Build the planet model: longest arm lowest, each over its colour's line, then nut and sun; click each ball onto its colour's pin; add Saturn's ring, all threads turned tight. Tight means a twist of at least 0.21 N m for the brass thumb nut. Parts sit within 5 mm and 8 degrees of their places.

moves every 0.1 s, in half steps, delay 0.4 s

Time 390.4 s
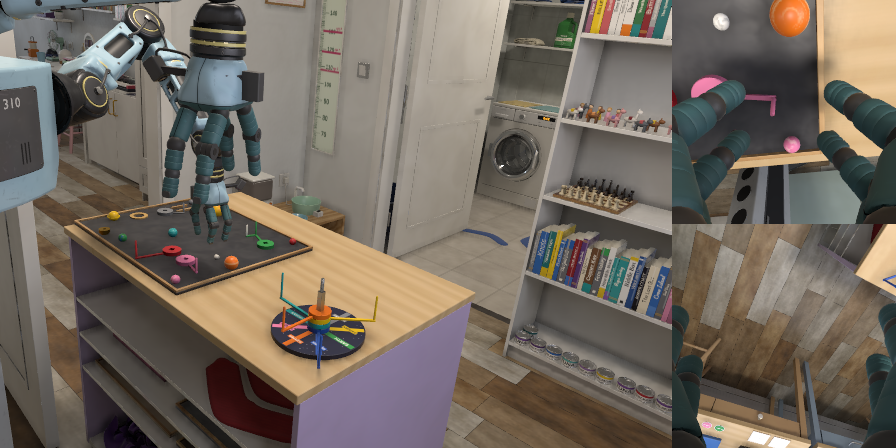C520 R465541405500600500533500595112t519434631i519566631m481566631r481434631e391503393 L428624563501600499561499421047t519532631i519469631m481469631r481531631e386509582

L424516557
L462506527
hold
hold
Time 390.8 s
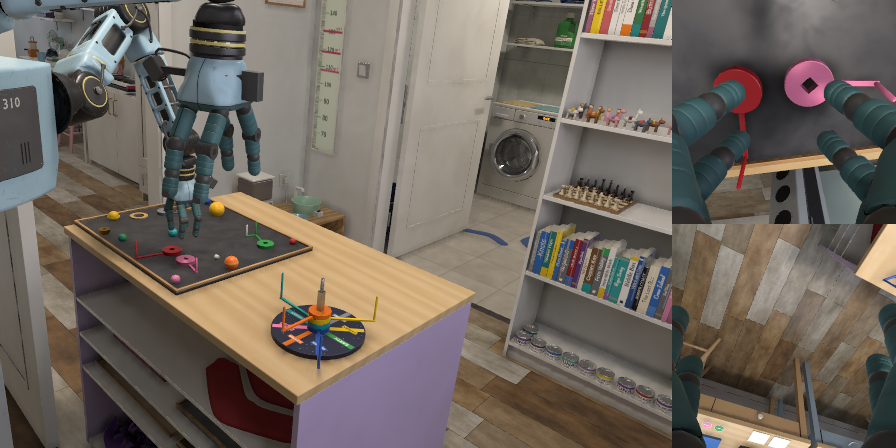C520 R465541405500600500533500595112t519434631i519566631m481566631r481434631e391504394 L409629579501600499557499418047t519532631i519469631m481469631r481531631e379504579

hold
hold
hold
L497532500e520528517
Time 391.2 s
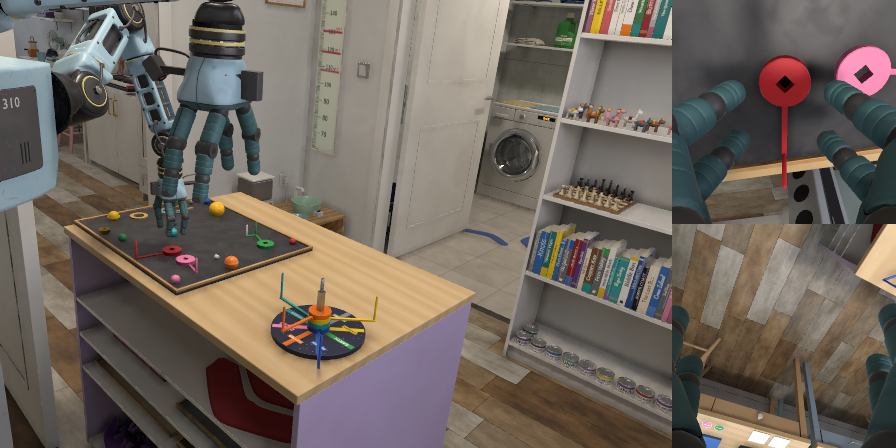C520 R465541405500600500533500595112t519434631i519566631m481566631r481434631e391504394 L406630581501600500556499417047t519532631i519469631m481469631r481531631e378503579

L499564499
L499580499
L499572499
L499548499
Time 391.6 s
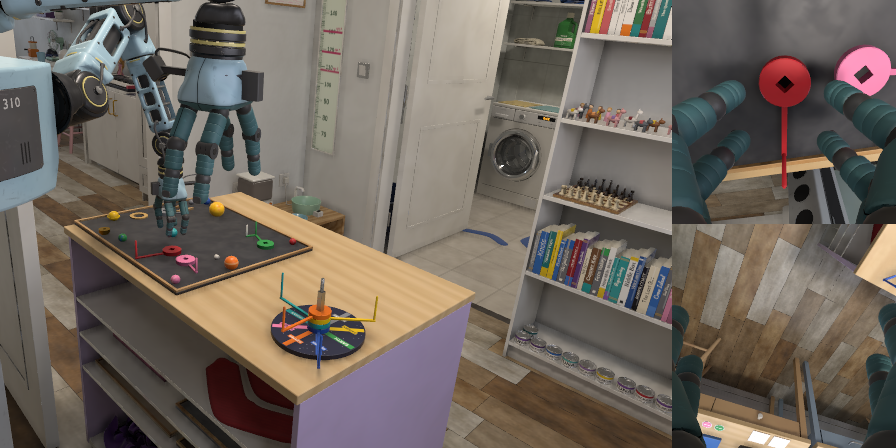C520 R465541405500600500533500595112t519434631i519566631m481566631r481434631e391503394 L406633581500600500556500417047t519532631i519469631m481469631r481531631e379504580

L497526497
L496510499
Lt499494500i500505500m500506500r500494500
Lt499488500i500511500m500512500r500488500
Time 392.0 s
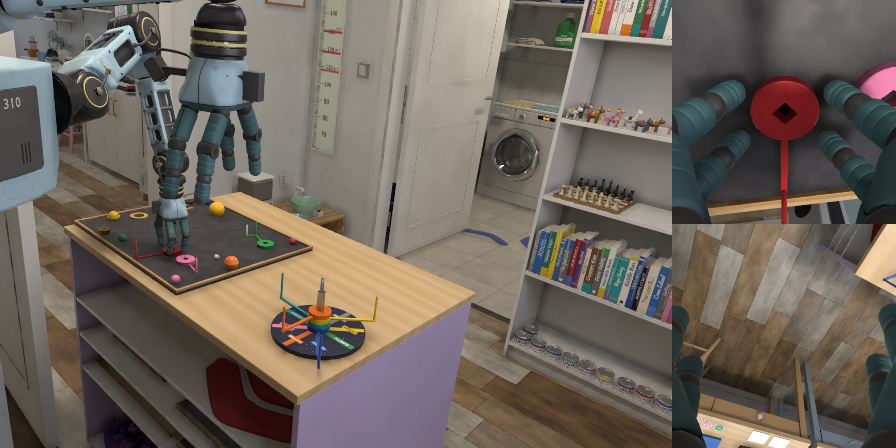C520 R466541405500600500533500595112t519434631i519566631m481566631r481434631e391503393 L407645581500600499556499417047t519532631i519469631m481469631r481531631e386516585

Li500512500
Lt500499500i500503500m500503500r500497500
L499508501t500495499i500509498m500510498r500491498
Lt500491497i500515495m500516495r500484495
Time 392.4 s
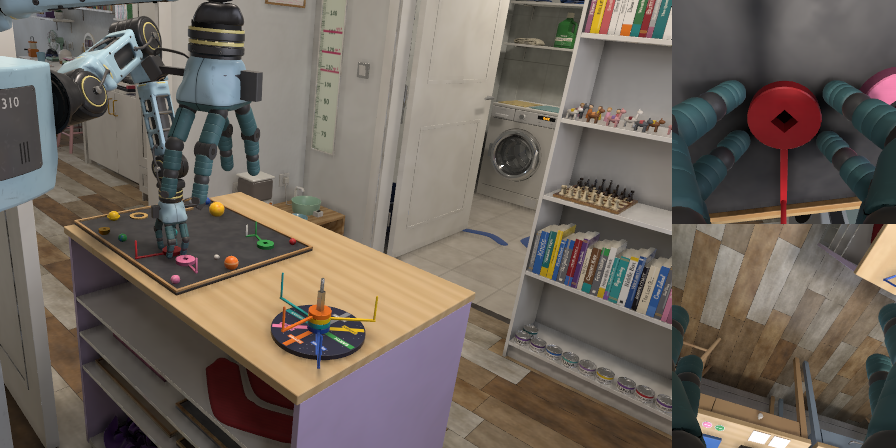C520 R465541404500600500533500595112t519434631i519566631m481566631r481434631e391503394 L406645581501600500556500417040t519528631i519472631m481471631r481529631e386516585

L500502500t500488496i500517494m500518494r500481494
L499474501i500516495m500516495
L499438501t500490497
L499410501
L497406497
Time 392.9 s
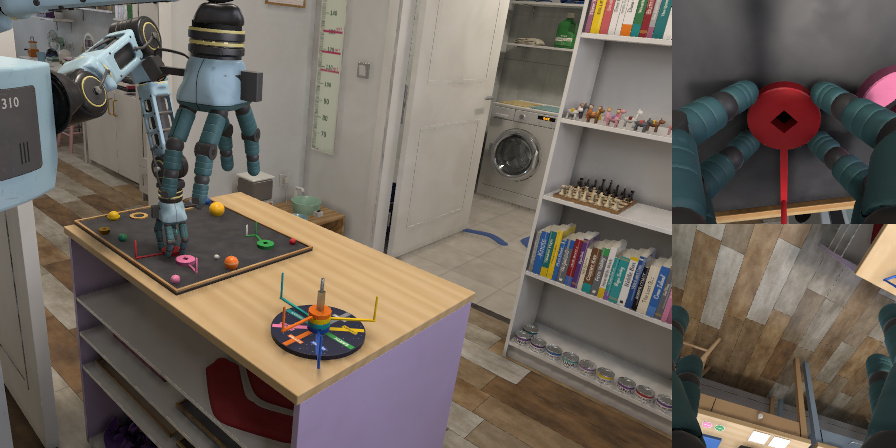C520 R465541404500600500533500595112t519434631i519566631m481566631r481434631e391504394 L406645580501600500556499417029t518523630i519478630m481477630r481524630e386517585

L496434496
hold
hold
hold
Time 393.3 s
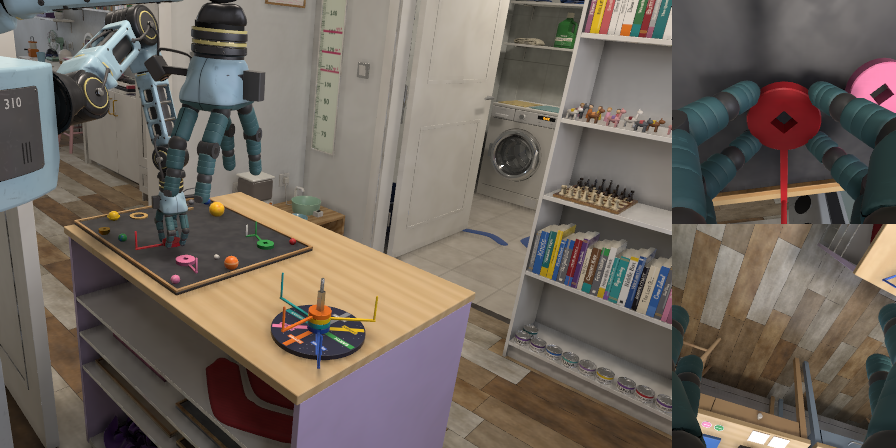C520 R465541405500600500533500595112t519434631i519566631m481566631r481434631e391503393 L407632581500600500557500418028t519522630i519478630m481477630r481523630e382505580

hold
hold
hold
hold
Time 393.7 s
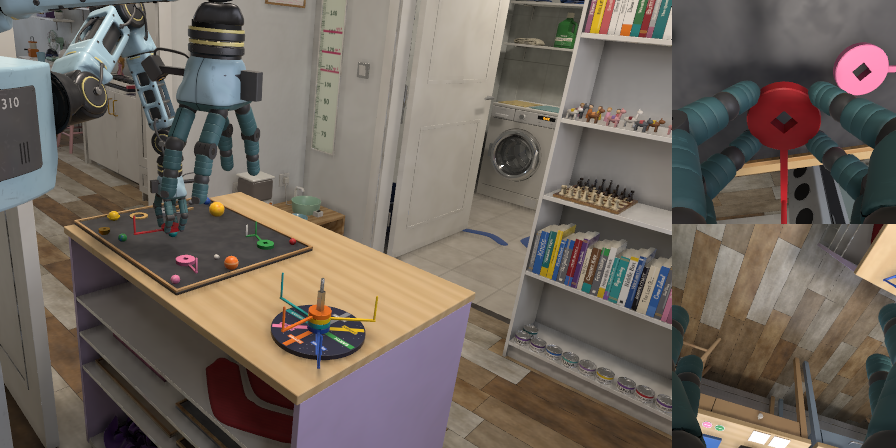C520 R465541405500600500533500595112t519434631i519566631m481566631r481434631e391504394 L406629581500600500556500417028t519522630i519478630m481477630r481523630e379502578

Le490506504
Le470514510
L499498499e448524516
Le435532518
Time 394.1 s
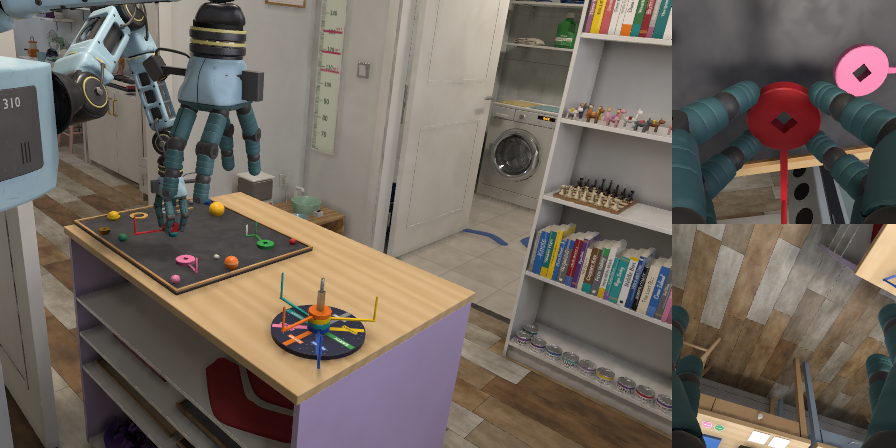C520 R465541405500600500533500595112t519434631i519566631m481566631r481434631e391503393 L406628581500600500556500417028t519522630i519478630m481477630r481523630e379502578

Le431540516
Le432546515
Le432550512
Le432554509
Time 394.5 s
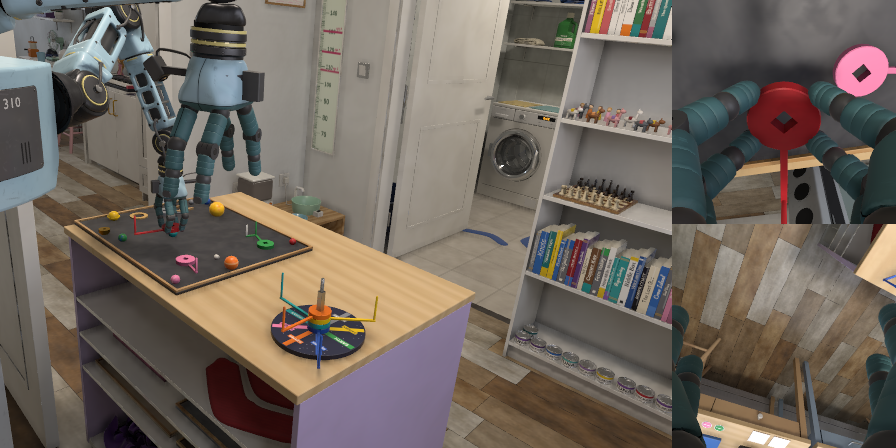C520 R465541405500600500533500595112t519434631i519566631m481566631r481434631e391503393 L407629581500600500556500417028t519522630i519478630m481477630r481523630e371505580

Le445548505
hold
hold
hold
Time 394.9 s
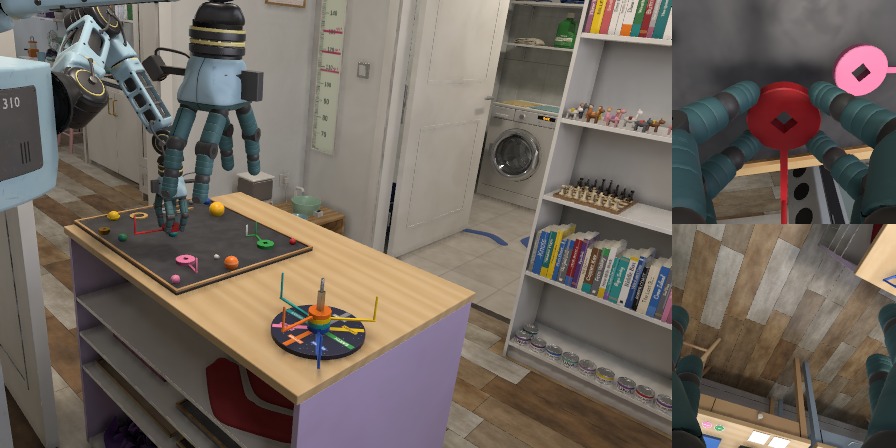C520 R465541405500600500533500595112t519434631i519566631m481566631r481434631e391504394 L406628581500600500556500417028t519522630i519478630m481477630r481523630e358514582

L536488468500524500500
L573478440500548500500
L599470418500564500500e570530529
L605470415500566500500e574540530
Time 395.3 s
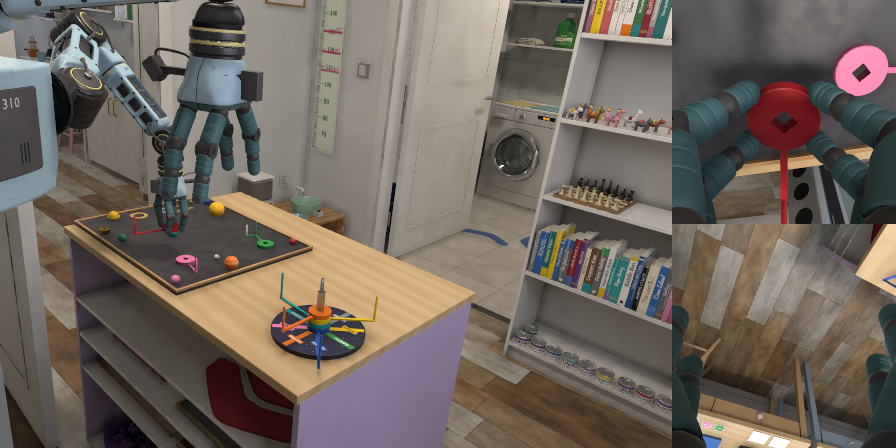C520 R465541405500600500533500595112t519434631i519566631m481566631r481434631e392504394 L406628581500600500556500417028t519522630i519478630m481477630r481523630e354517583

L604468414500568500500e584548526
L604470414499568499500e591552522
L604470414499568499500
L604470414499568499500
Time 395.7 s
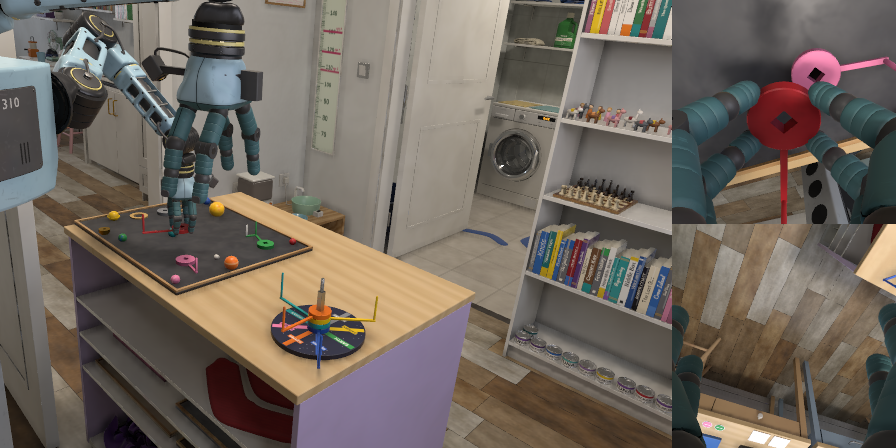C520 R465541405500600500533500595112t519434631i519566631m481566631r481434631e391504394 L420625571500600500531500405028t519522630i519478630m481477630r481523630e365521587

L605470413499568499500
L605472413500566497500
L604474414500566497500
L604474414500568497500
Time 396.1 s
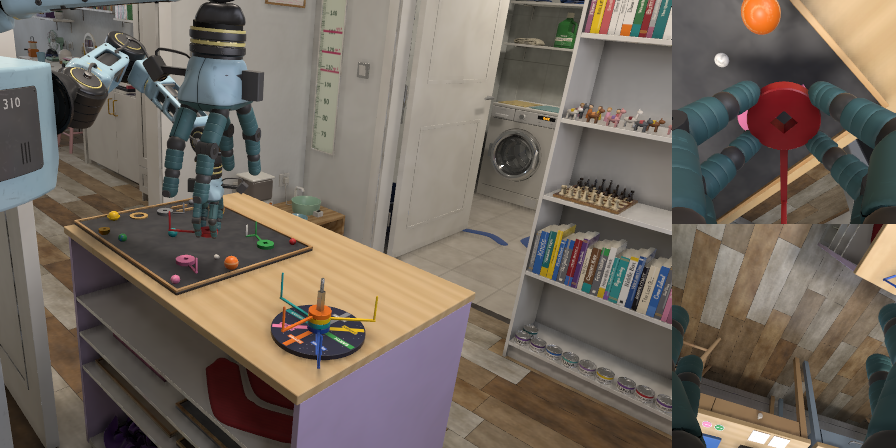C520 R465541405500600500533500595112t519434631i519566631m481566631r481434631e391503393 L441619553499600500482500402028t519522630i519478630m481477630r481523630e383531590

L604474414499568499500
L605476413499568499500
L605478413500568497500e605544421
L605480413500568497500
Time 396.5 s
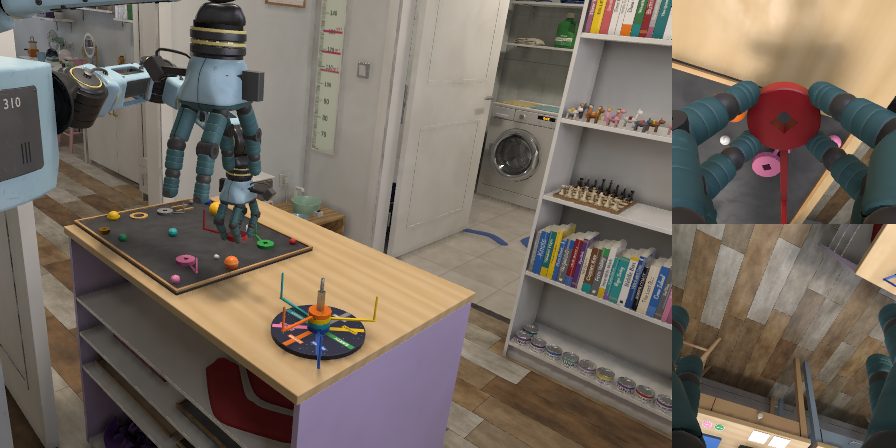C520 R465541405500600500533500595112t519434631i519566631m481566631r481434631e391503393 L459615539500600500448500415028t519522630i519478630m481477630r481523630e403543585

L605482413500570497500
L604488414500570497500
L601502417500568497500
L594516424501560496500
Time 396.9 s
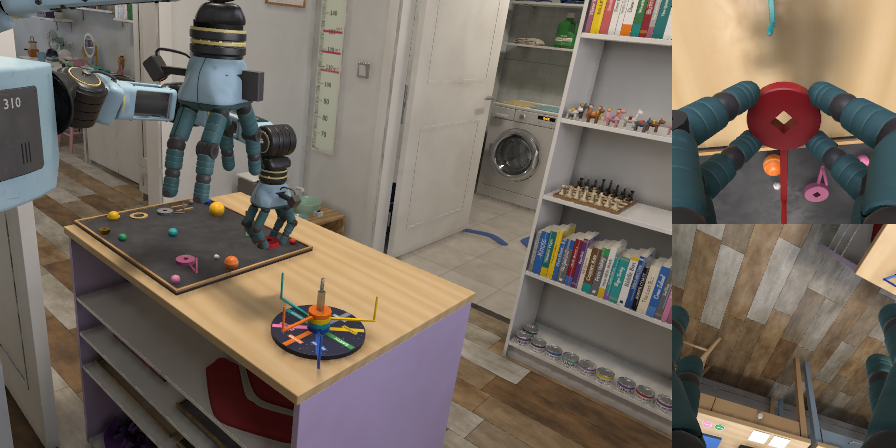C520 R465541405500600500533500595112t519434631i519566631m481566631r481434631e391503393 L478611524499600499417499445028t519522630i519478630m481477630r481523630e423552572

L563516450501540496500
L528508477501520496500
L506502497
hold
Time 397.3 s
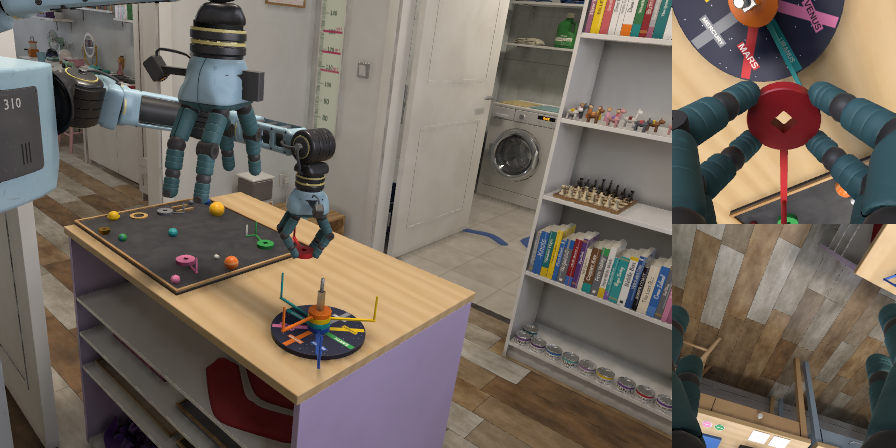C520 R465541405500600500533500595112t519434631i519566631m481566631r481434631e391503393 L497609508498600499401498485028t519522630i519478630m481477630r481523630e437555551

hold
hold
hold
L498504476501500499500
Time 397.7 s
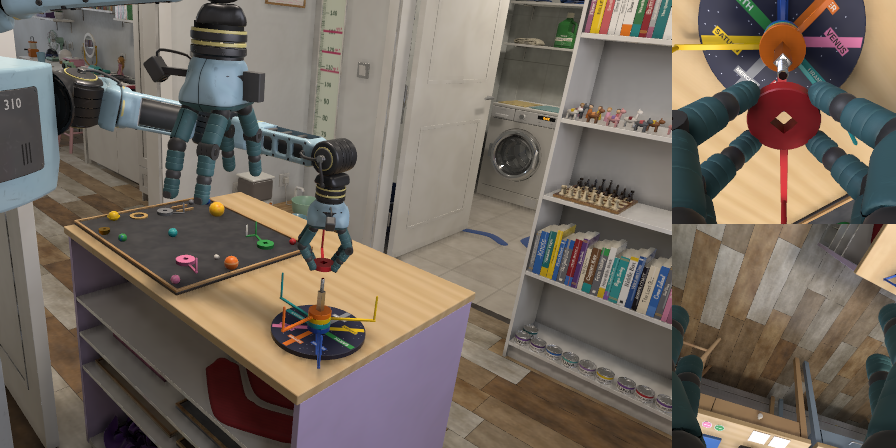C520 R465541405500600500533500595112t519434631i519566631m481566631r481434631e391503393 L503611503500600500400500499028t519522630i519478630m481477630r481523630e439555546

L500512458
L500530460503500500500
L498544479
L496550493
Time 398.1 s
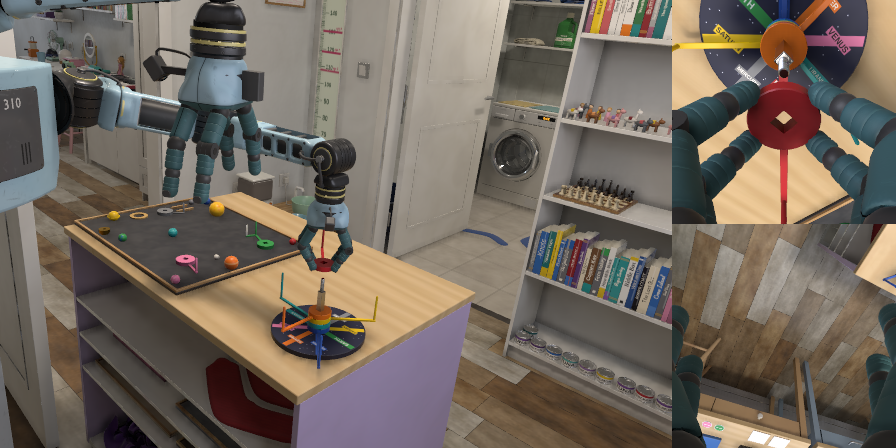C520 R465541405500600500533500595112t519434631i519566631m481566631r481434631e391503393 L504611503500600500400500498028t519522630i519478630m481477630r481523630e439555545

L496550499
L497554500
L497560500
L497558500
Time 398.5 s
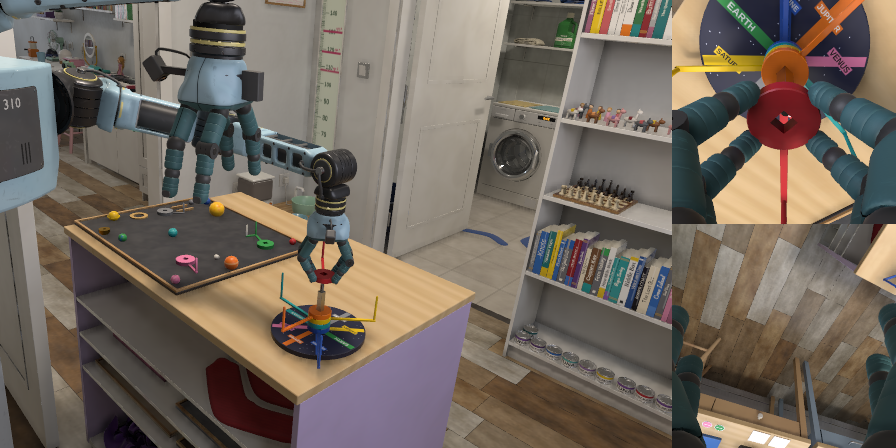C520 R465541404500600500533500595112t519434631i519566631m481566631r481434631e391503393 L504618497500600501400500498028t519522630i519478630m481477630r481523630e440558540

L497548500
L497528500
L497512500
hold
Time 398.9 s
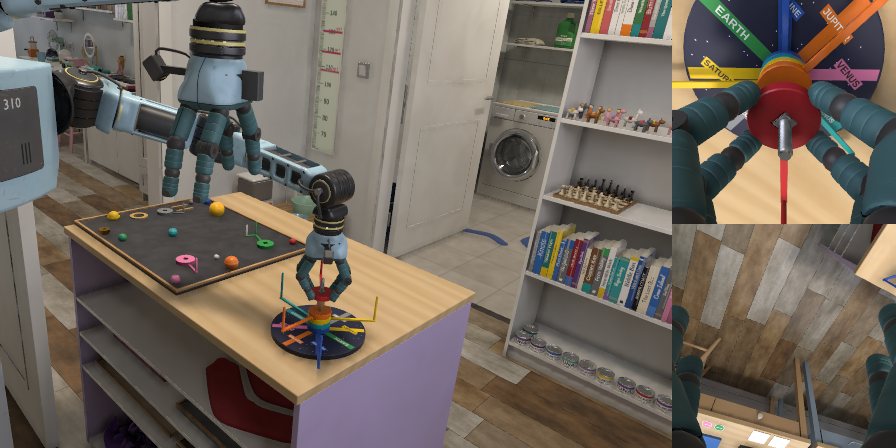C520 R465541405500600500533500595112t519434631i519566631m481566631r481434631e391503393 L504628497500600501400500498028t519522630i519478630m481477630r481523630e440562538

hold
hold
Lt500493498i501512496m501512497r501487496
Lt500498500i500504499m500504499r500496499
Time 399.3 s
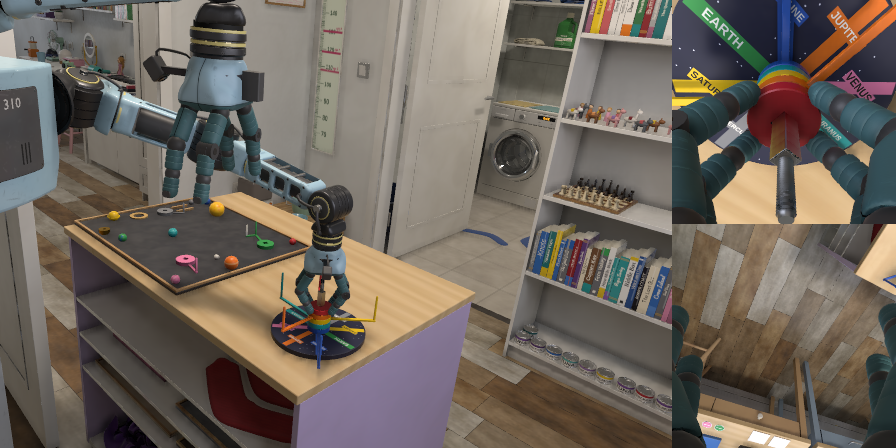C520 R465541405500600500533500595112t519434631i519566631m481566631r481434631e391503393 L504633497500600501400500498028t519522630i519478630m481477630r481523630e440563537

Lt500501500i500499500m500499500r500501500
Lt500503500i500497500m500497500r500503500
Lt500505500i500495500m500495500r500505500
Lt500507500i500493500m500493500r500506500
Lt500506501i500494501
Lm500497501
L496490499
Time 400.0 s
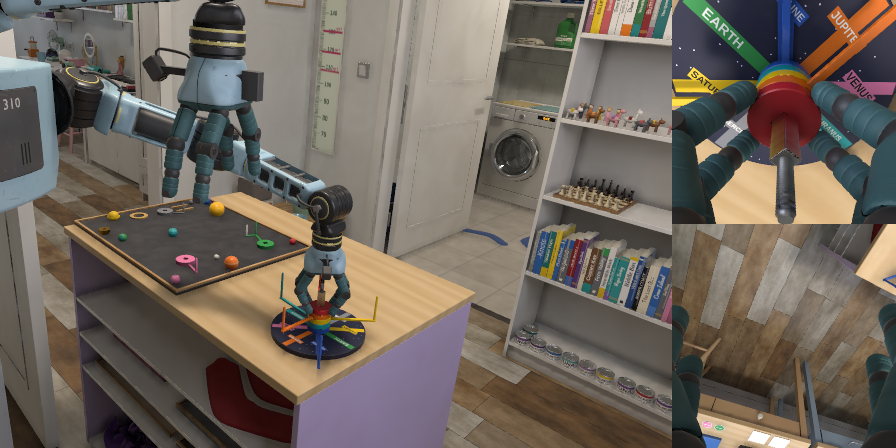C520 R465541405500600500533500595112t519434631i519566631m481566631r481434631e391503393 L504633497500600501400500498036t519526630i519474630m481473630r481527630e440563537

L497458500
L499422499r500501501
L499396499
L494392506
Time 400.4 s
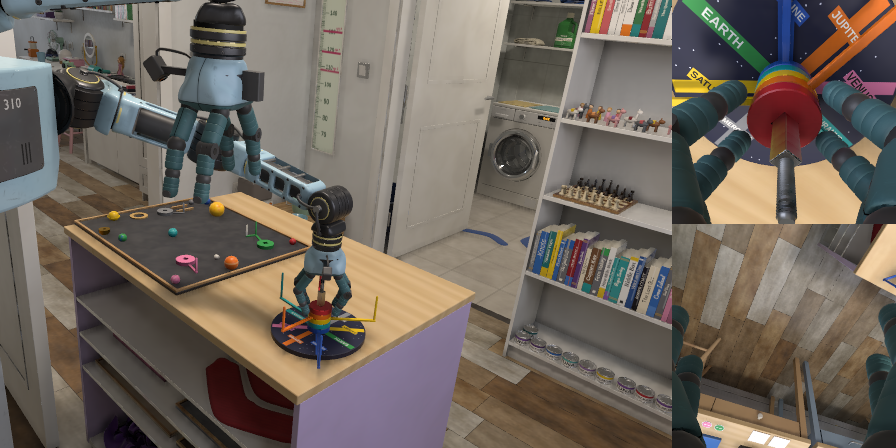C520 R465541405500600500533500595112t519434631i519566631m481566631r481434631e391503393 L504633497500600501400500498046t519531631i519469631m481469631r481530630e440563537

L482412538500494500500
L468440578500490500500
L457474612500486500500
L452500626499486501500
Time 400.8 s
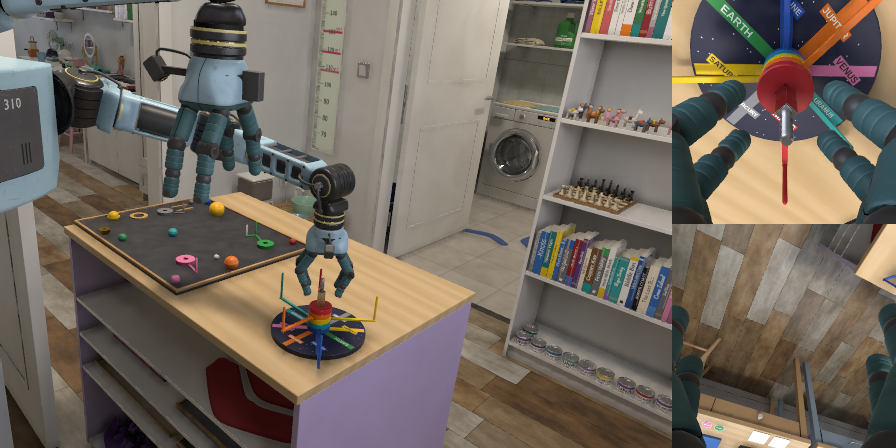C520 R465541405500600500533500595112t519434631i519566631m481566631r481434631e391503393 L504617498501600501400501498046t519531631i519469631m481469631r481531631e440557541

L449516632499484501500
L449524632500484503500
L449528629500484503500
L451530628501484501500
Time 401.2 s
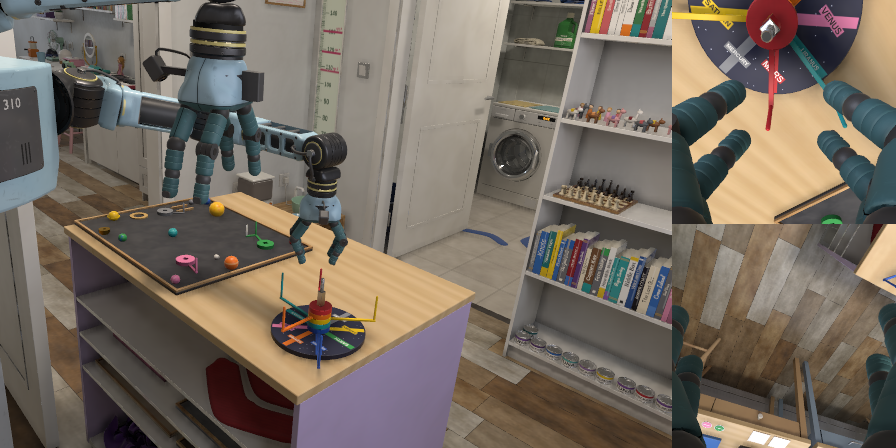C520 R465541405500600500533500595112t519434631i519566631m481566631r481434631e391503393 L497611518501600500401501490046t519531631i519469631m481469631r481532631e433554558

L451530628501484501500
L449530629500484500500
L449530629499484501500
L451532628500484500500
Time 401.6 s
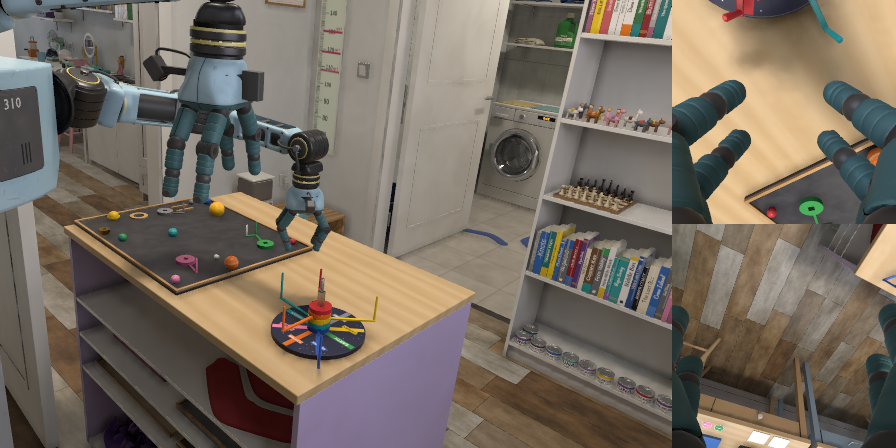C520 R465541405500600500533500595112t519434631i519566631m481566631r481434631e391503393 L489615539501600500402501481046t519531631i519469631m481469631r481532631e421552573

L452532626501486501500
L451530628501486501500
L451528628500484500500
L451528628500484500500
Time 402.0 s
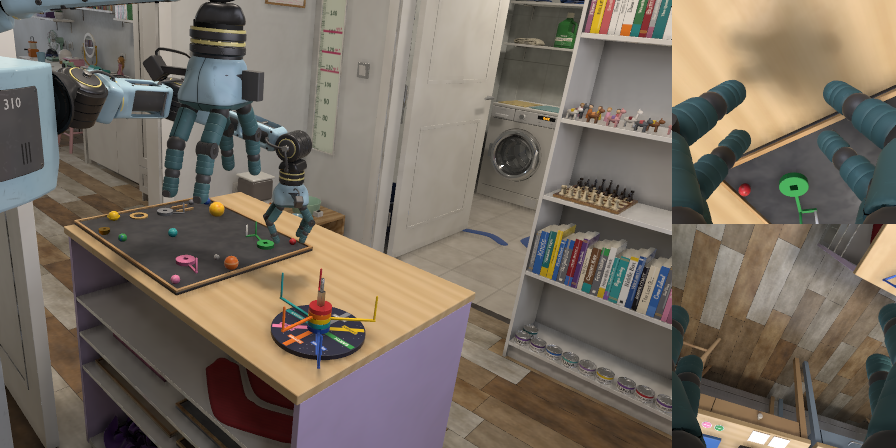C520 R465541405500600500533500595112t519434631i519566631m481566631r481434631e391503393 L481621562500600500404500471046t519531631i519469631m481469631r481531631e409547583

L451526628500484500500
L452524621501486499500
L467514582501490499500
L483506540
